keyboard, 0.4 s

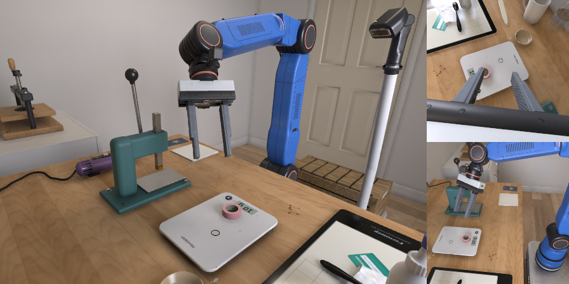R 3 220 534, 13 82 -56, -97 0 -23, 60. Camera 380, 1 34 94, 100 -3 0

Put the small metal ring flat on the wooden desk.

> d7 f53 s63
